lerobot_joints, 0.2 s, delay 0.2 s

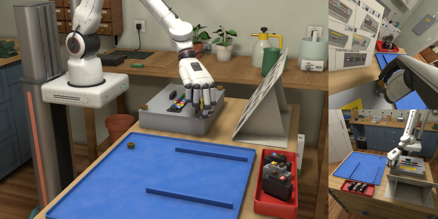R joints 9 18 115 -63 31 75, 631 -158 94, -1 0 -100, 69 -73 -1, 26, tips 22 41 176, 34 89 178, 9 88 178, -14 57 92, -30 55 83. Torso joints 578. Base. Camera 949 -1407 599, -32 87 -36, 94 34 -2
{"j1.pos": 9.1, "j2.pos": 18.4, "j3.pos": 115.3, "j4.pos": -63.2, "j5.pos": 31.2, "j6.pos": 75.5, "grip.pos": 19, "thumb_x.pos": 21.8, "thumb_y.pos": 41.4, "thumb_z.pos": 176.1, "index_x.pos": 33.6, "index_y.pos": 88.8, "index_z.pos": 177.8, "middle_x.pos": 8.9, "middle_y.pos": 88.5, "middle_z.pos": 177.6, "ring_x.pos": -14.1, "ring_y.pos": 56.7, "ring_z.pos": 92.2, "little_x.pos": -30.4, "little_y.pos": 55.5, "little_z.pos": 83.4, "t1.pos": 577.7, "forward.pos": 0.0, "left.pos": 0.0, "turn_left.pos": 0.0}

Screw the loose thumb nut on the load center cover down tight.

{"j1.pos": 9.6, "j2.pos": 18.0, "j3.pos": 116.1, "j4.pos": -63.2, "j5.pos": 29.0, "j6.pos": 75.4, "grip.pos": 16, "thumb_x.pos": 21.6, "thumb_y.pos": 45.1, "thumb_z.pos": 175.5, "index_x.pos": 33.6, "index_y.pos": 84.8, "index_z.pos": 177.8, "middle_x.pos": 8.9, "middle_y.pos": 85.4, "middle_z.pos": 176.7, "ring_x.pos": -14.2, "ring_y.pos": 57.4, "ring_z.pos": 92.5, "little_x.pos": -30.3, "little_y.pos": 55.5, "little_z.pos": 83.0, "t1.pos": 577.7, "forward.pos": 0.0, "left.pos": -0.1, "turn_left.pos": 0.0}
